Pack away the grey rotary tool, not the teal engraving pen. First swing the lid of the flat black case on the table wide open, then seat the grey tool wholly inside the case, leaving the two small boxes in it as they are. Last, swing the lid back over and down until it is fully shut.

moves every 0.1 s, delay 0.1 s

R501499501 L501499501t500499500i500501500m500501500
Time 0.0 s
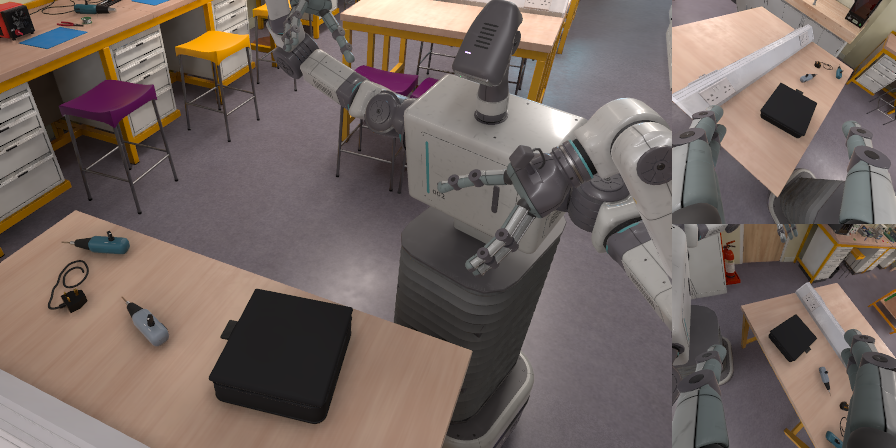C539 R495593501518564425423462448126t500425646i512574647m488574647e478632599 L547617393421562501484479596126t500575645i512426647m488426647e644654367

R497502499500501499500t500506500i500494500m500494500 L498501502501498500500t500494500i500506500m500506500
R491508496501503497500t500512500i500489500m500489500 L493505504502496500500t500488500i500512500m500512500
R481518490502506493500t500511500i500489500m500489500 L486511508503492500500t500489500i500512500m500512500
R471528485502510489500t500509499i500490499m500490499 L479516511504488500500t500491500i500511500m500511500
R464536481503512486500t500507500i500489500m500489500 L474522515505485499500t500493500i500511500m500511500
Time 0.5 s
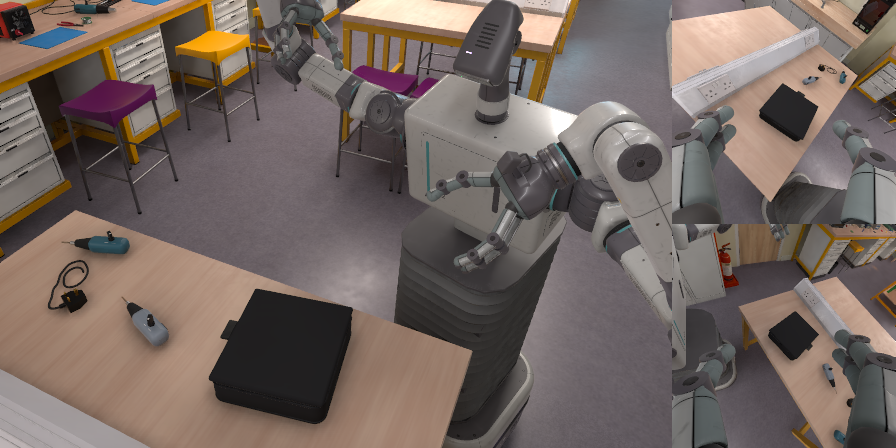C539 R489599498518564425417469453108t500437646i512562647m488562647e476636597 L543620395422562496476476594107t500563646i512439647m488439647e642654367

R460541477504514483500t500506500i500489500m500489500 L472526519506483499500t500494500i500511500m500511500
R459546474504516482500t500506500i500488500m500488500 L472530522507480499500t500494500i500511500m500511500
R461547473504516482500t500506500i500489500m500489500 L473532523508479499500t500493500i500511500m500511500
R464547472505516481500t500507500i500489500m500489500 L475535524508479500500t500493500i500511500m500511500
R467547471505516481500t500508500i500488500m500488500 L478536525508479500500t500492500i500505500m500505500
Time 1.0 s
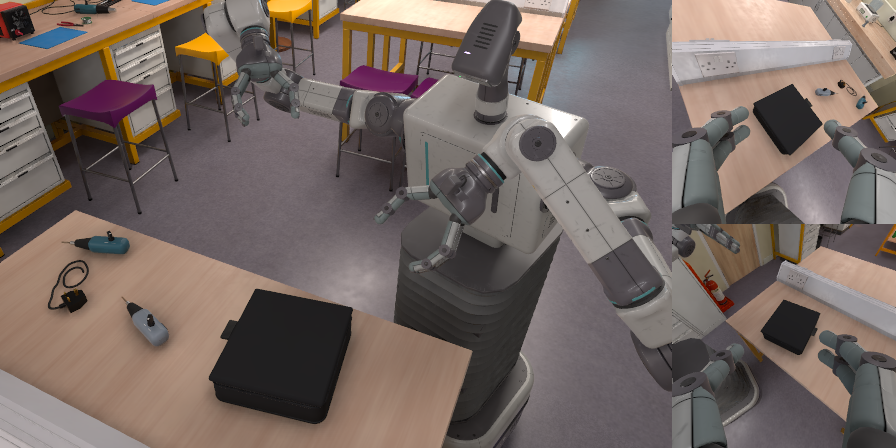C539 R466623484519563424403501477081t500447646i512545647m488545647e469655591 L527637405428566477445466576080t500553646i512455647m488455647e627652366

R469550468504517481500t500509500i500488500m500488500 L481538527508478499500t500491500i500505500m500505500e458495505
R471551466504517480500t500509500i500488500m500488500e502497503 L484540529508478499500t500491500i500504500m500504500e463483506
R477545470504515482500t500509500i500488500m500488500 L488536526507481500500t500491500e471478507
R485535475503512485500t500509500i500493500m500493500e502467508 L494528521506485500500t500494499i500508499m500508499e477482507
R490529479502510487500t500512500i500494500m500494500e507440511 L497524517506487499500t500499500i500501500m500501500e480485507
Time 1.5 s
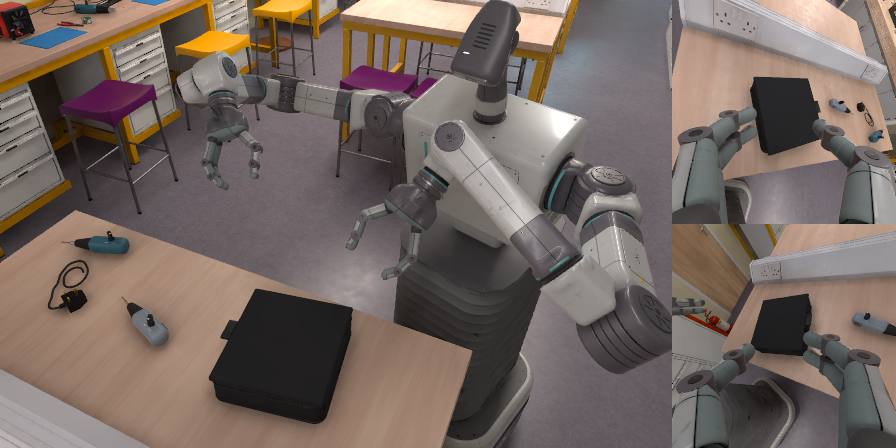C539 R450650468520562424407537506051t500460646i512528647m488528647e470657591 L518657419440570461421458546060t500540646i512462647m488462647e607646370

R490529480502510488500t500512500i500496500m500496500 L497524517506488499500t500499500e479485508
R489533476503512487500i500499500m500499500e502433488 L498527521506487500500e477483510
R489538471503513484500t500508498i500492498m500492498e495444473 L498531523506486500500e473484513
R491541467503514483500t500504500i500499500m500499500e490455462 L498533524506485499500e471482517
R493545465503514482500t500509497i500493498m500493498e484472456 L500534524506485499500e471482518
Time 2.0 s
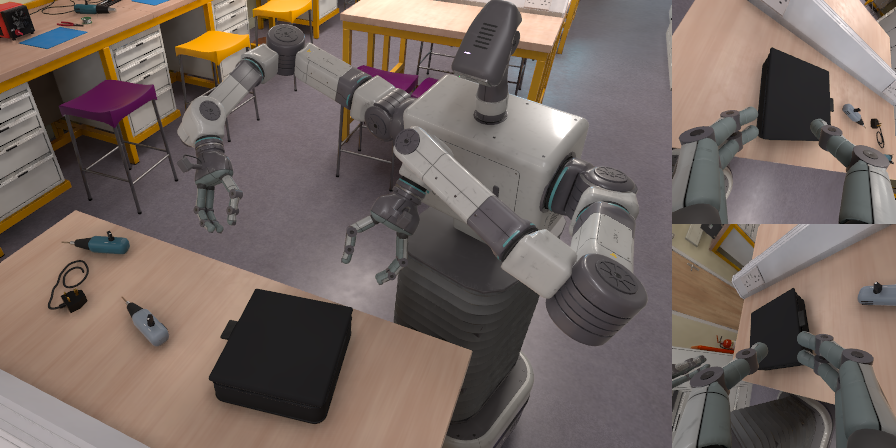C539 R444669455521560423425560527029t500474645i512521646m488521646e471626588 L516673430452575455412456520058t500538646i512463647m488463647e595636375

R495544464503515481500t500501501i500502501m500502501e481490455 L502531524506485500500e473480520
R499543465503514482500 L503529522505487500500e475484520
R501536469503512484500 L503525518504489499500e479493516
R503525477502509489500t500499500i500502500m500502500 L504518514504492499500e485494514
R504514485500506494500 L504511510503495500500e492492509
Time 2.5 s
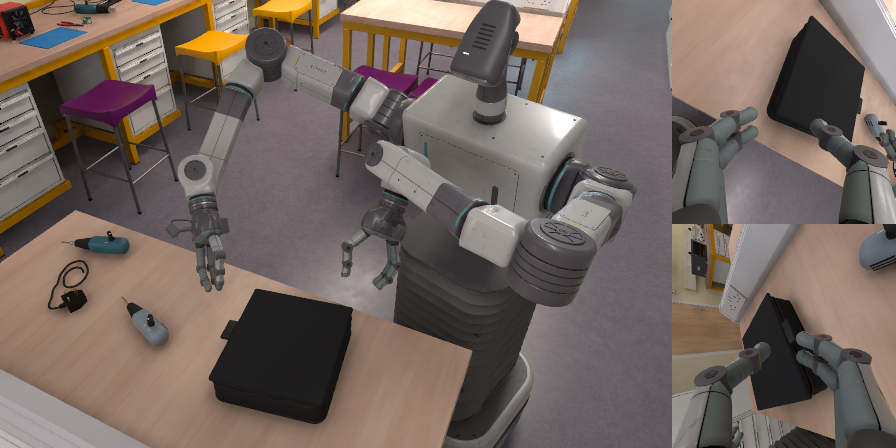C539 R441693437522558422456577546028t500476646i512522647m488522647e462621567 L517690441465580452410457494058t500538646i512463647m488463647e581628386

R503504494499503497500
hold
L501499500
R502497499
hold
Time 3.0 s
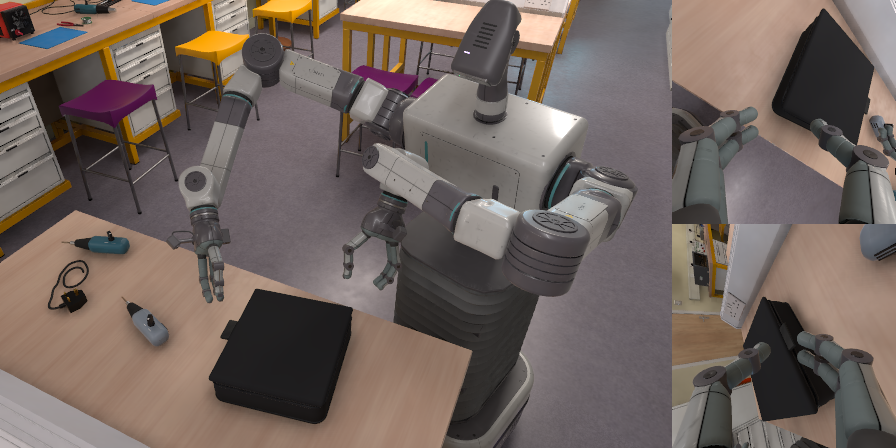C539 R441695435521557421461579547029t500476645i512523647m488523647e460623564 L518692443466581452410457491058t500538646i512463647m488463647e579626389

hold
R503496500 L502497500
R503495500 L503497500
hold
hold
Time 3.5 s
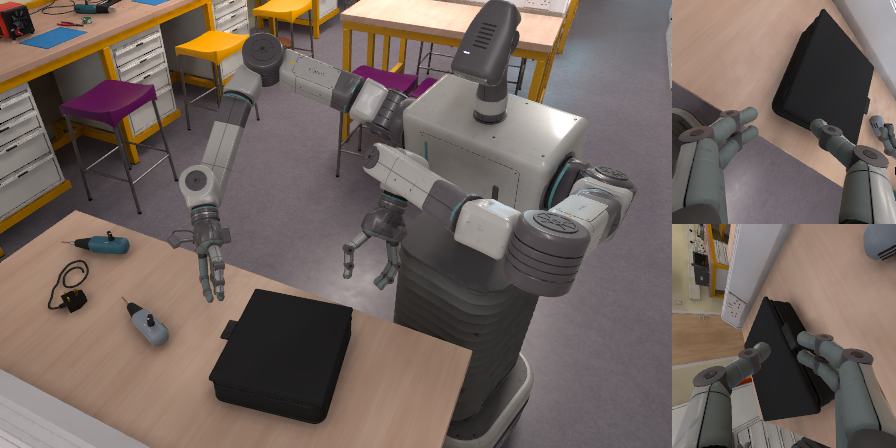C539 R442694434521557421461579547029t500476645i512523647m488523647e460623564 L518692443466581452410457491058t500538646i512463647m488463647e579625388

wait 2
Re497511501
Re496518504
Re496520506
Re496521504
Re496520503
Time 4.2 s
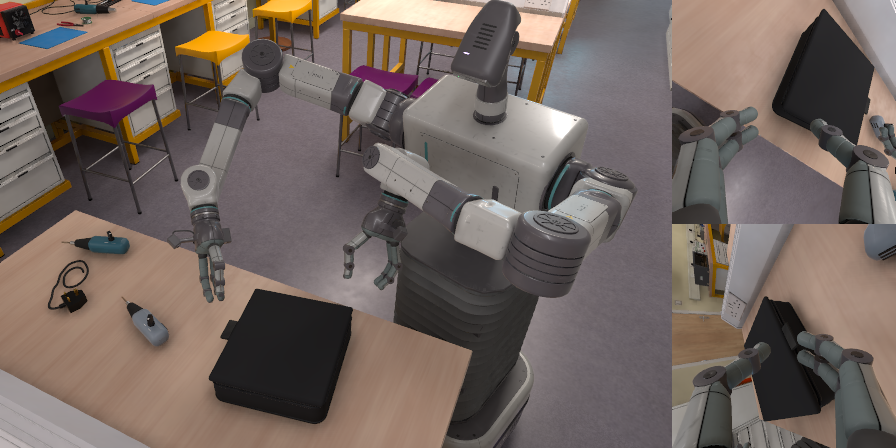C539 R442695434521557421461579547029t500476645i512523647m488523647e459628566 L518692443466581452410457491058t500538646i512463647m488463647e579626388

Re498520502
Re498519502
Re498519501 L501498500500499500500
Re498519500
R502497501e499516501
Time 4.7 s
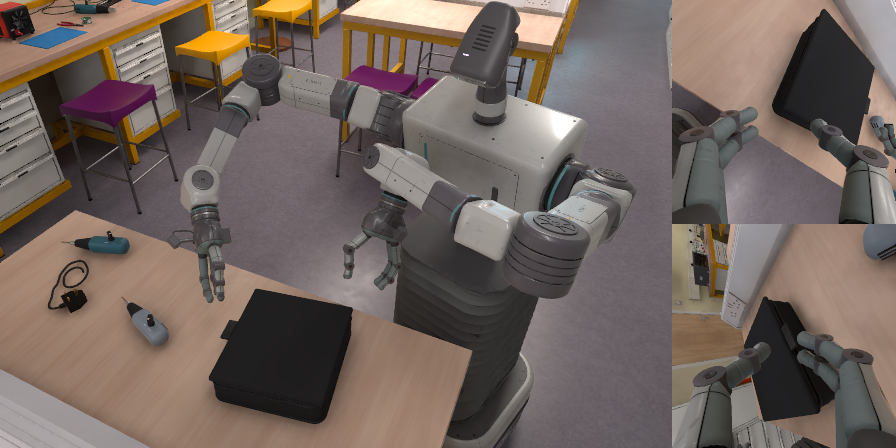C539 R442695434521557421461579547029t500476645i512523647m488523647e458639569 L518692443466581452410457490058t500538646i512463647m488463647e579626388

Re499516500
R501498500
hold
hold
hold
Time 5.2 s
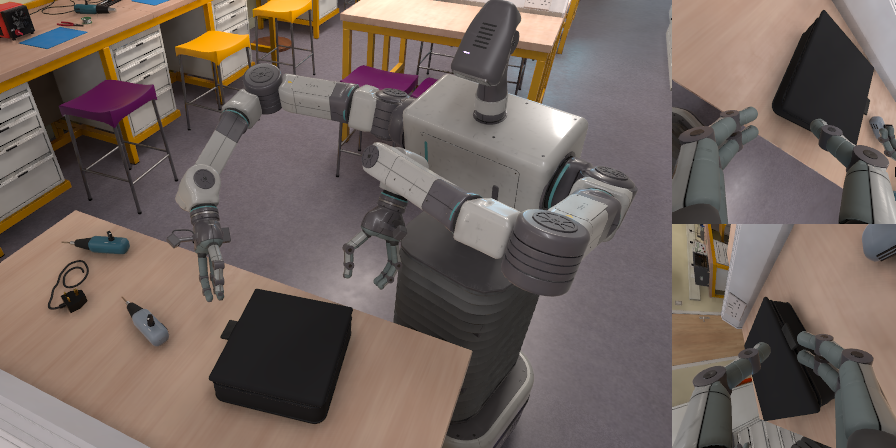C539 R441694435521557421461579547029t500476645i512523647m488523647e458644570 L518692443466581452410457490058t500538646i512463647m488463647e579625389

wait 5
R504506496
R506514491501500501500 L501499500
R508523484e493498477 L501500500
R510527478e492494470
R513520476e493494470
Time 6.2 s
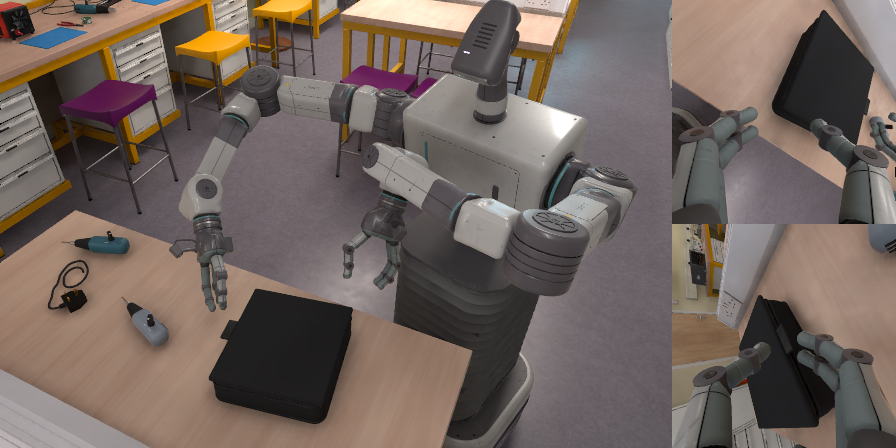C539 R443701431521558421461579547029t500476645i512523647m488523647e457644566 L518692443466581452410457490058t500538646i512463647m488463647e578626389

R514507478t500501500i500499500m500499500e495493474
R511491485500500502500e498487483 L502499500
R509479492499498503500e500483490
R508468497499497504500 L501499500
R510462498499495506500t500503500i500497500
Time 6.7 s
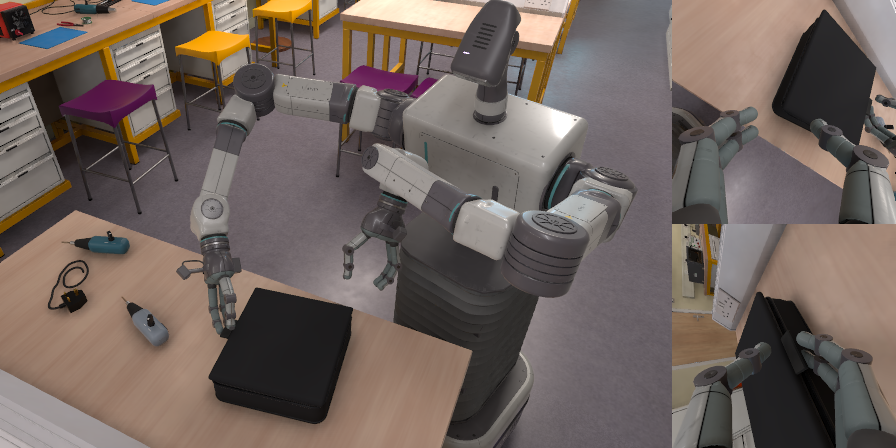C539 R448703421521558421458578546028t500477645i512522647m488523647e455638556 L518692443466581452410457490058t500538646i512463647m488463647e578626389

R516453497499493509500t500504499i500497499m500496499 L501499500
R521448496498491511500t500513496i500490497m500489497
R528447495498489512500t500521491i500483494m500482494 L502499500
R534448494498488513500t500519491i500484494m500483494 L502500500
R539452493498488514500t500490504i500506503m500505502
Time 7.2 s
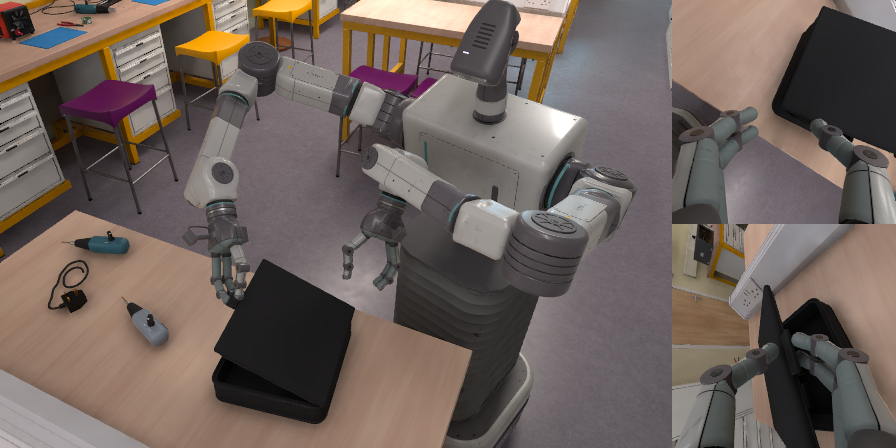C539 R456678419521559422440571537007t500490641i512513644m488514644e458624557 L518692443466581452410457490058t500538646i512463647m488463647e578626389

R543455493497488514500t500484506i500511505m500511504 L501499500
R548460492497487514500t500483506i500512505m500512504
R550466491497487514500t500493502i500506502m500509502 L501499500
R554472489497487515500t500499500i500501500
R556477489496487515500t500502499i500499499
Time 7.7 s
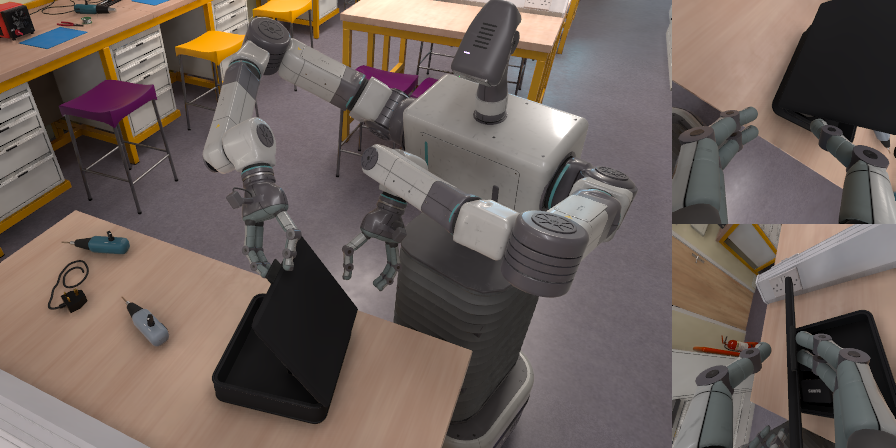C539 R479656414523562425417553518029t500476646i512522648m488522647e463609553 L518693443466581452410457490058t500538646i512463647m488463647e578626389

R554484490496488514500m500498499 L501499500
R550489491497489512500m500496499 L500498499499501500500
R537493494498491509500 L499493494495501501500
R525496496498494506500 L498487488491500503500
R512498498498497503500 L497481482487500504500e503477508
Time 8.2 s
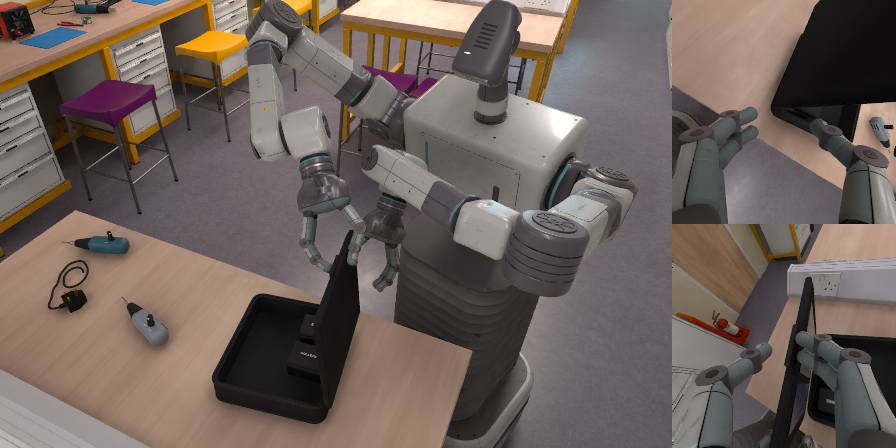C539 R505649409523564426405531497026t500478645i512521647m488522647e470596543 L517692441466579450410456492058t500538646i512463647m488463647e578625389

R504497500 L496478479485500504500e505466513
R501491501500500500500 L497480481486500503500e504468514
R500485502t500497500i500503500m500503500 L499485485489499503500t500497500i500503500m500503500e503476512
R496480507500503500500t500492500i500508500m500508500 L506494489495495504500t500495500i500505500m500505500e503486506
R489480516501506500500t500486500i500513500m500513500 L515503491500491507500t500495500i500505500m500505500e503491504
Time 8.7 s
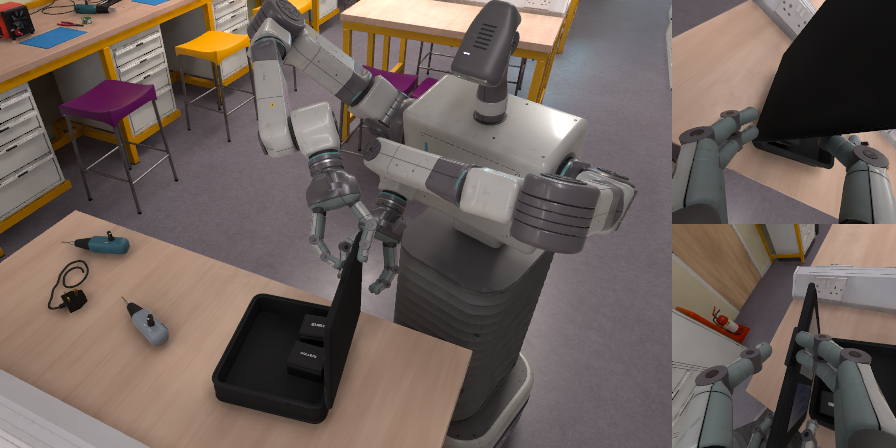C539 R507646408524563426404529494027t500478645i512521647m488521647e471595542 L515682431461563433414450503057t500538646i512464647m488464647e580610395

R481490528502509500500t500484500i500516500m500516500 L523512492503486510500t500495500i500505500m500505500e502490506
R474499537502512500500 L526516491504482512500t500496499i500503499m500503499e500494505
R471504541502513499500 L523519492504480513500t500485496i500511497m500511497e496496506
R470504540502513499500 L519520492505480513500t500475492i500519495m500519495e493499508
R470504540502513500500 L516521493504480513500t500500501i500500501m500500501e490498511
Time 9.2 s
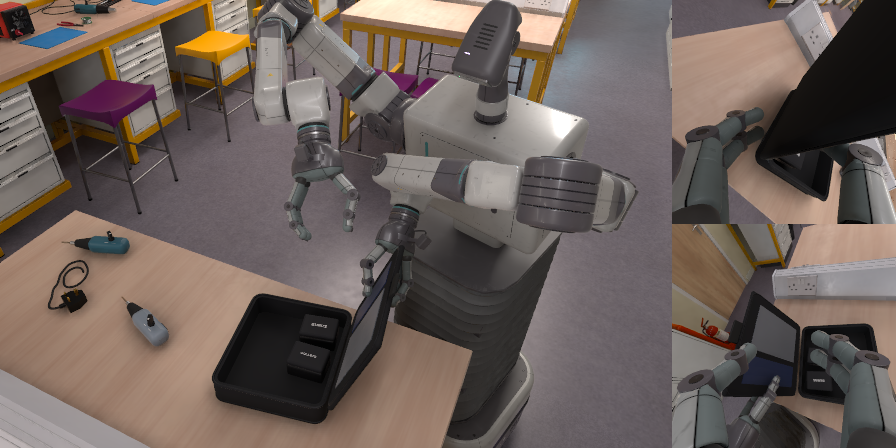C539 R496642424511565425405530512061t500460646i512538647m488538647e475594561 L525689426469560426427435478039t500528645i512472646m488472646e580606398

R471504541503514500500 L515524493503479514500t500507503i500495502m500496502e486505510
R472504540503514500500 L512526494502480514500t500511503e484516504
R471504540503514500500 L509528494503480514500t500505501e484525499
R470504540503514500500 L505528495502481513500t500503501e484526499
R470503540503513500500 L502525497501483512500
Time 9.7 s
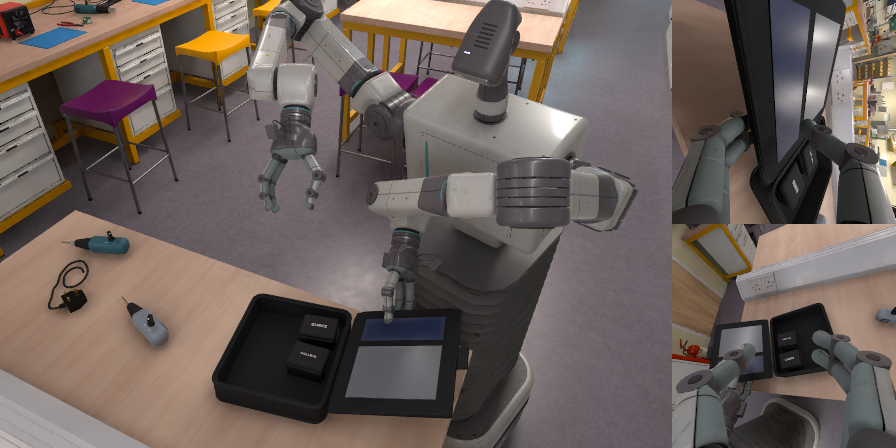C539 R479645446493567426412530536063t500459646i512539647m488539647e481601583 L532703422483558421458423452037t500527645i512473646m488472647e573611402

R474503536503512500500 L500519500500487510500i500501500
R477503531502511501500 L499515502500490508500
R484502523502508501500 L499512502501492506500
R490500516502505500500 L499509502501494505500i500502500
R496499508501503500500 L500504501
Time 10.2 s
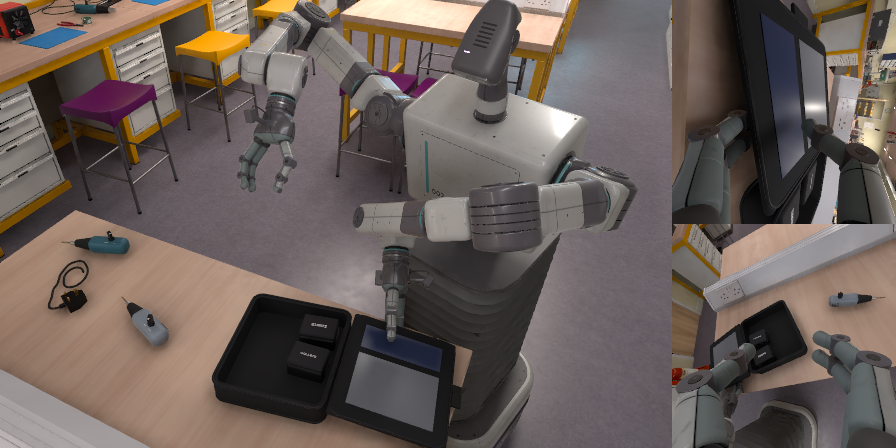C539 R465648464479569431421529554063t500459646i512539647m488539647e486613598 L532714422492557418485418444039t500528646i512471647m488472647e567621403

L501501500500499501500
hold
hold
hold
hold
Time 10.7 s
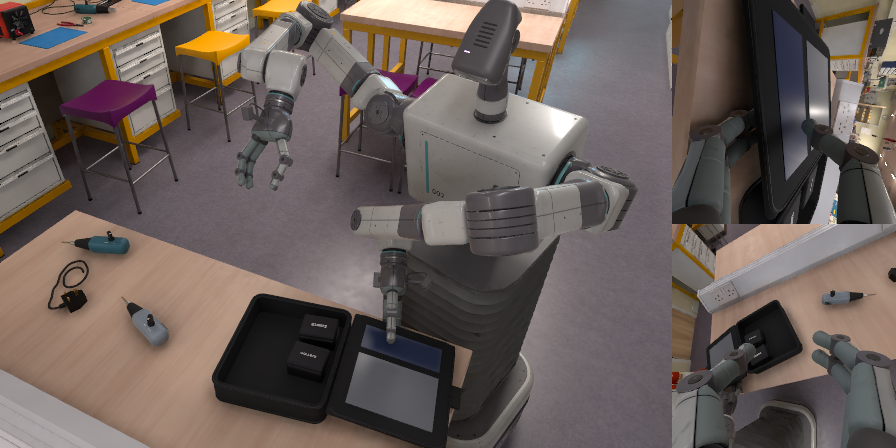C539 R464648466477570432422529556063t500459646i512539647m488539647e486614599 L531715422493557418488418443038t500528646i512473647m488474646e566623403

R501499501 Lm500498500
hold
R501499500
hold
Lm500497501
hold
R500498501500501500500e497504499
R495498502500502499500e496507500
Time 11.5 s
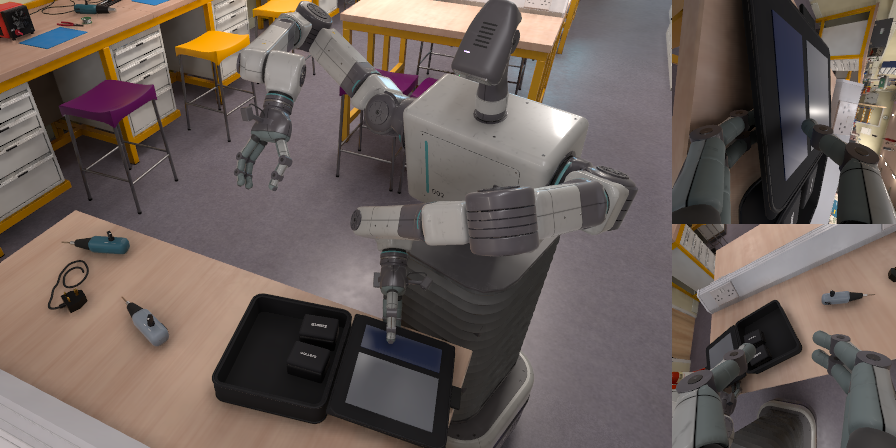C539 R464648466477570432422529556063t500459646i512539647m488539647e486614599 L531715422493558418488418443038t500528646i512473647m488473647e566623403

R488498504499505498500e494511500 Lm500497500
R481498506498507496500e492515501
R475499507497509495500e491519501
R469502509497512494500e489525500 Lm500497500
R463507510498514492500e486530498
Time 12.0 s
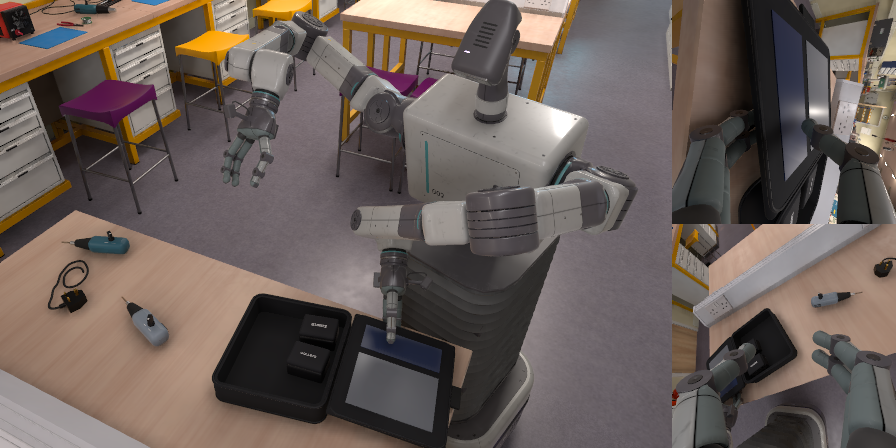C539 R453648469473569433432536564063t500459646i512539647m488539647e484621600 L531715422493557418488418443038t500528646i512473647m488473646e566623403

R461510509498515490500e484532495
R459515508498516489500e481536490 Lm500496501
R459521505499517488500e479539486 Lm500495501
R460528502500518487500e477539480
R463535497502518486500e475541474
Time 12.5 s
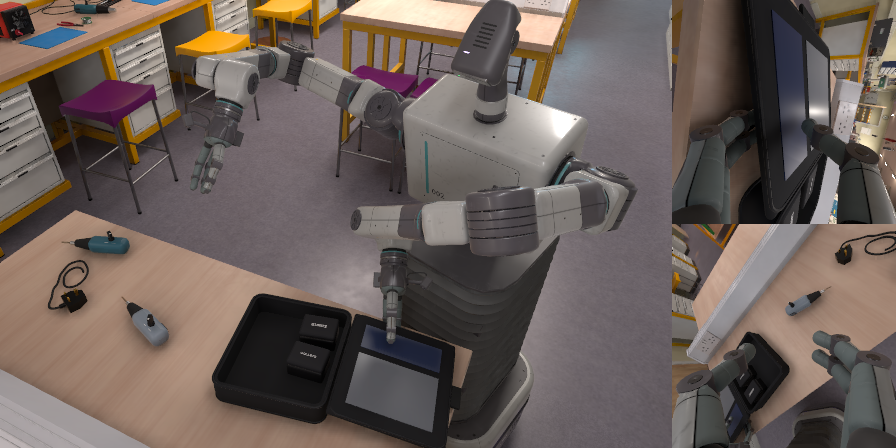C539 R431657474469573439462550578063t500459646i512539647m488539647e475638597 L531715422493557418488418443038t500528646i512473647m488473647e566623403

R467537491504518487500e476539468
R474537485505518487500e476534460
R479540480507518488500e477529455
R484538475509517490500e479524451
R490533471511516492500e481517447
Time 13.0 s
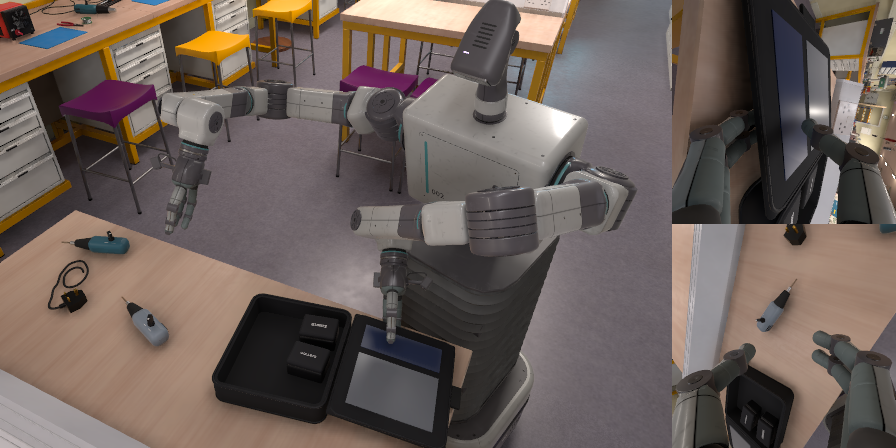C539 R415680467472585455502547588063t500459646i512539647m488539647e463657580 L531715422493558419488418443038t500528646i512473647m488473647e566623403

R494529469512516495500e483510443
R497523469513516498500e487505444
R500517469513515501500e490500443 Lm500495500
R501510471513515503500e494494445
R502503474512515506500e497490448
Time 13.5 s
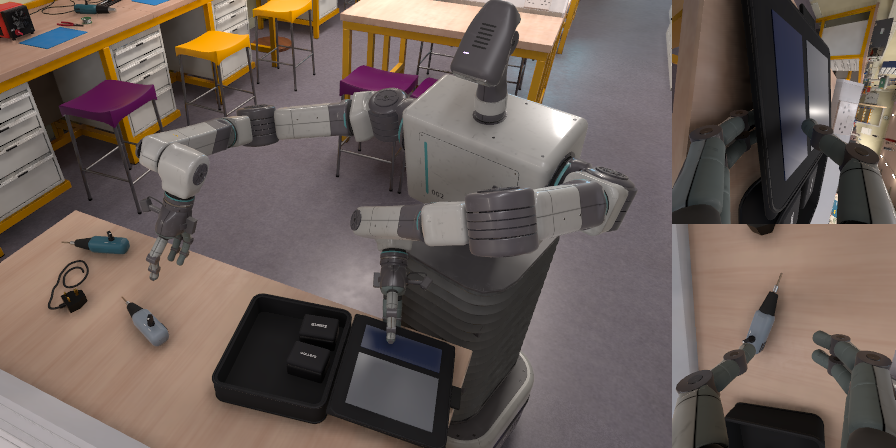C539 R411694451469594484531526591063t500459646i512539647m488539647e454661552 L531715422493558419488418443038t500528646i512473647m488473646e566623403

R503496477511514508500e500488451
R503492480510513510500e502487455
R502488483508511510500e503485461 Lm500495501
R502486486507510510500
R502486489506509509500
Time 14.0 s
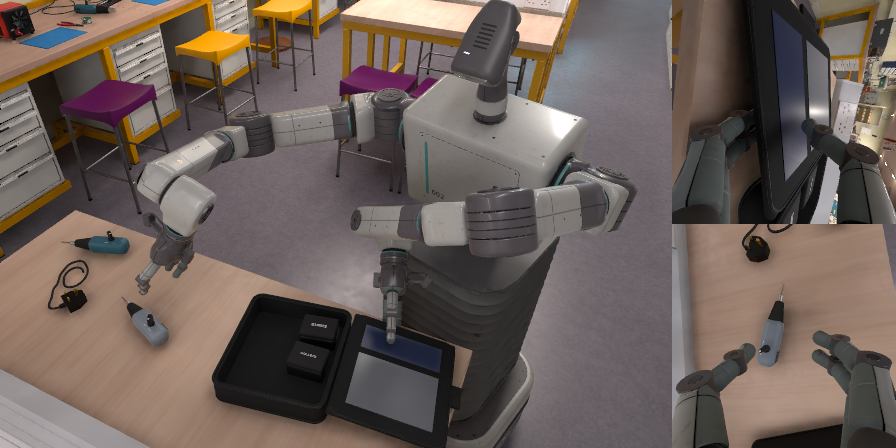C539 R411691441455588511550515585063t500459646i512539647m488539647e454654528 L531715422493558419488418443038t500528646i512473647m488473646e566623403

R502486492504507508500
R502489495503505506500
R502492497502503504500
R502496498501502502500
hold
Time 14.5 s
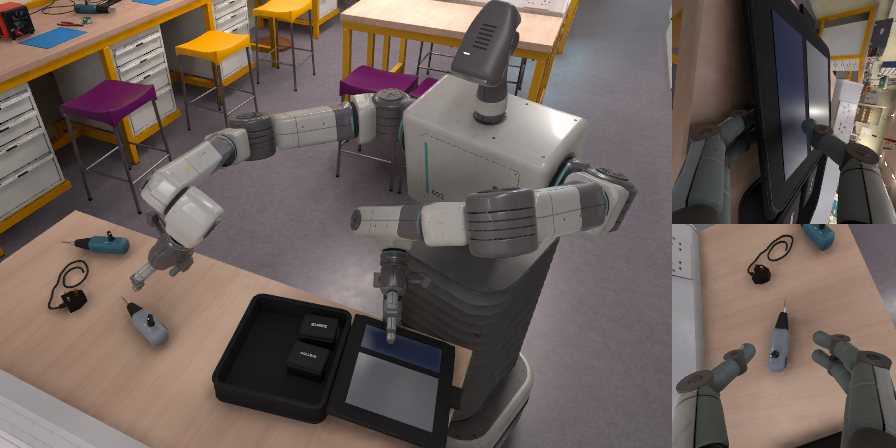C539 R411686438447582522558515580063t500459646i512539647m488539647e456650518 L531715422493558419488418443038t500528646i512473647m488473647e566623403

hold
R501499500t500501500e501497497
R499504498500501500500e502494494
R496510495500504500500e504495488
R493521491500507500500e507502479
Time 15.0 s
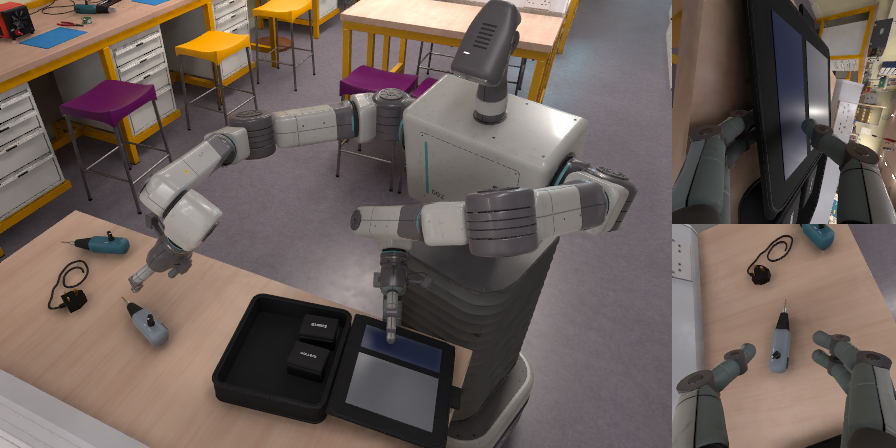C539 R410688437447582523559515579062t500460646i512539647m488539647e456648517 L531715422493557418488418443038t500528646i512473647m488472647e566623403

R489529489500509500500t500503500i500497500m500497500
R487536492501509500500t500504500
R485540497501507500500t500511498i500492499m500492499
R486537502t500503500i500496500m500496500
R489533506499501500500t500507499i500494499m500494499
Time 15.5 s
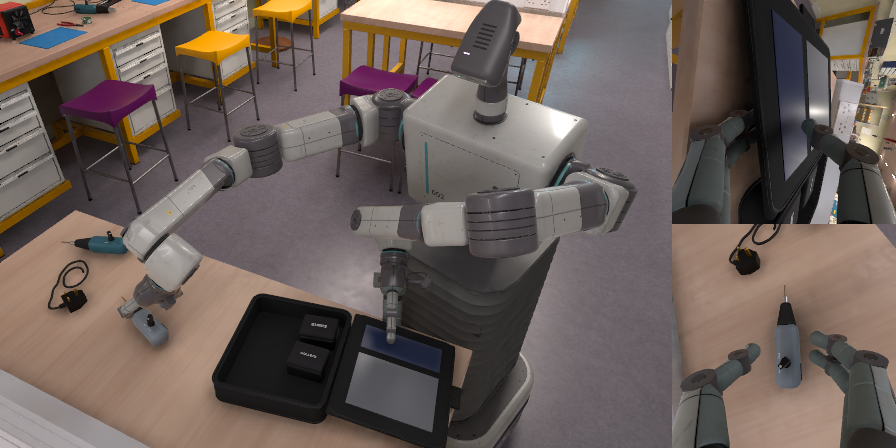C539 R403706433452582532570514570050t500467645i512534646m488534646e460653506 L531715422493558419488418443038t500528646i512473647m488473647e566623403

R493523506t500501501i500498500m500498500
R497514504t500503500i500497500m500497500
R500506502t500512497i500490498m500490498
Rt500502500i500498500m500499500
Rt500497501m500500501
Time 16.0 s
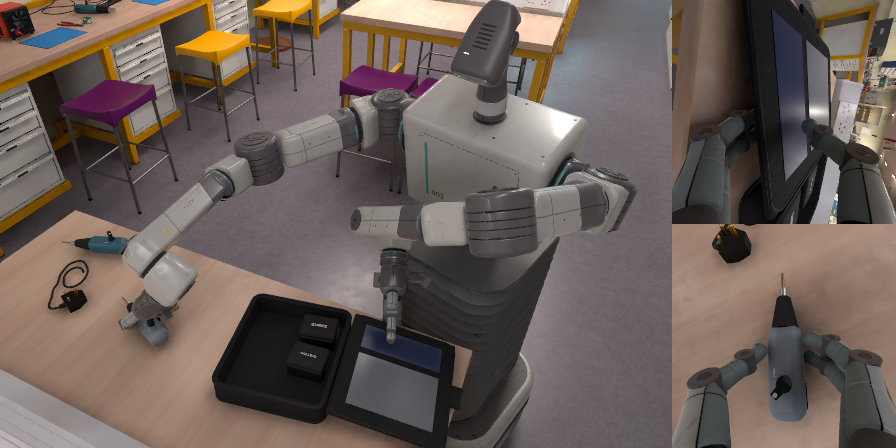C539 R399716436452582531570514570037t500473644i512527645m488528646e460658506 L531715422493558419488418443038t500528646i512473647m488473647e566623403

Rt500502500i500499500m500499500
Rt500513496i500490498m500490498
Rt500523492i500483495m500483495
Rt500524491i500482495m500481495
R502496500t500524491i500482495m500481495
R502490500501498500500m500481495
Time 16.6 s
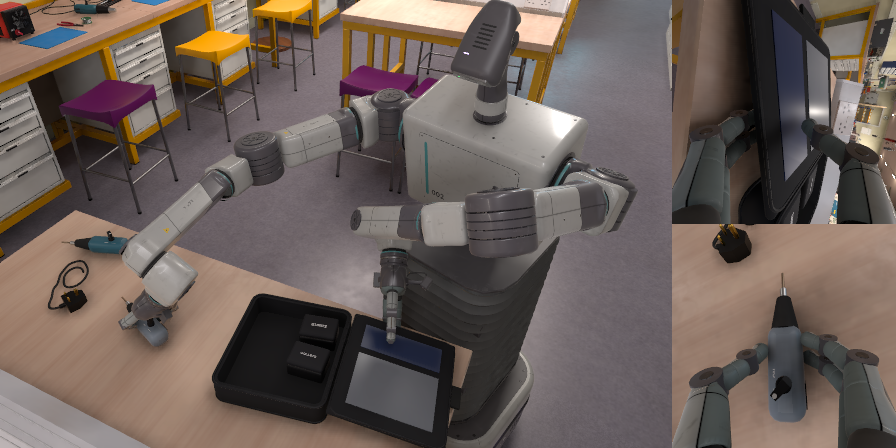C539 R399716436452582531570514570035t500475644i512525645m488527646e460658506 L531715422493558419488418443038t500528646i512473647m488473647e566623403

R502483500502496499500
R502477500503492498500i500481494m500480494
R503476500505487497500
R503480500506484497500
R503485500506483497500
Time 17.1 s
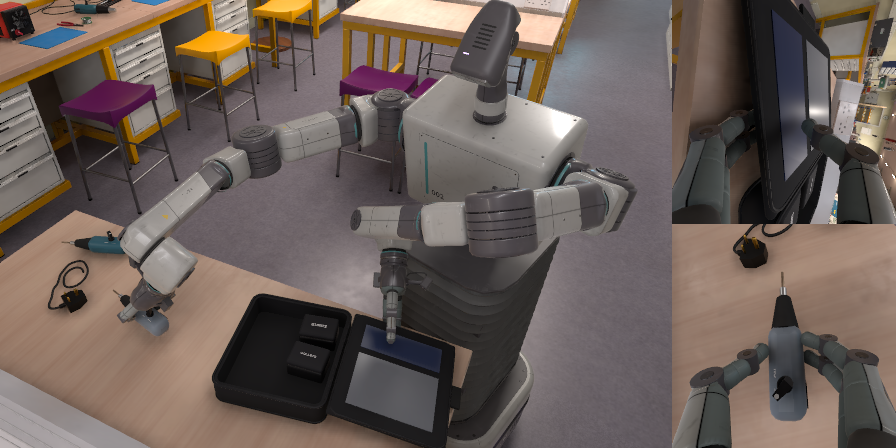C539 R400708435451582529559507581034t500475644i512526646m488528646e459654508 L531715422493558419488418443038t500528646i512473647m488473647e566623403

R503489500507484497500
R504490499507484497500
R504491499507484497500
R504492500507483498500
R504493500507483498500
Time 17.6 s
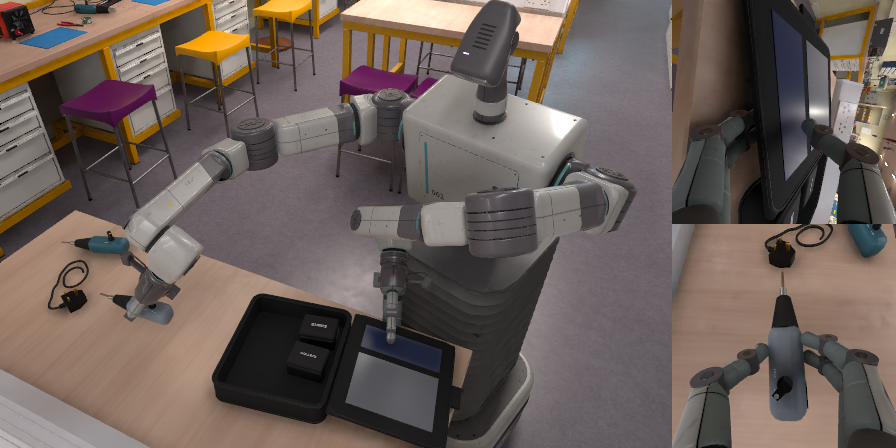C539 R400704435447582523531493595034t500475644i512526646m488527646e457652512 L531715422493558419488418443038t500528646i512473647m488473647e566623403

R504494499508484499500
R504494499508484499500
R505495499508483500500
R505496500507483500500
R504497500507484500500
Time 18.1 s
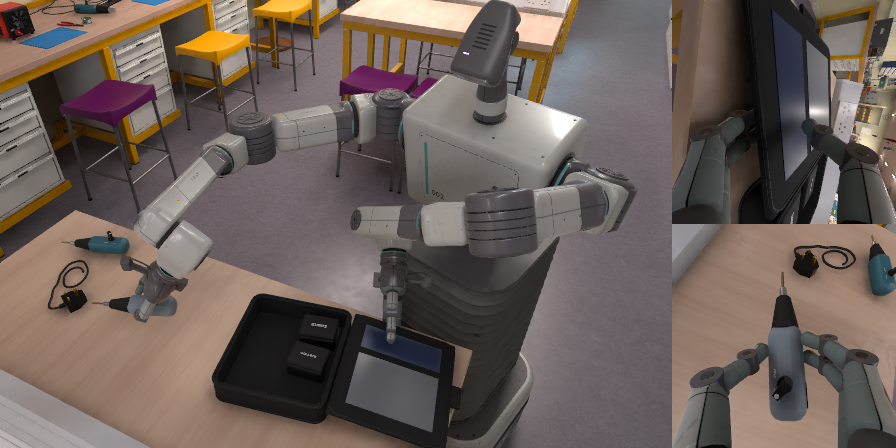C539 R402702434442580518501479598034t500475644i512526646m488527646e456650516 L531715422493558419488418443038t500528646i512473647m488473647e566623403

R504497500507484501500
R505497500508483502500
R505498500507483502500
R506499499507484502500
R505500500507484503500
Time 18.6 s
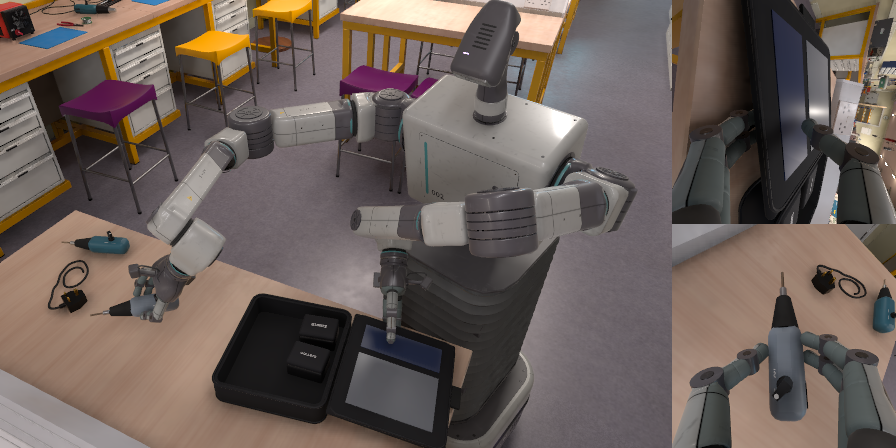C539 R403703434437577509472466589034t500475644i512526646m488527646e455649521 L531715422493558419488418443038t500528646i512473647m488473647e566623403

R505500500507484503500
R505500501507484504500
R505501501506484504500
R505502501506483504500
R505503501506483505500
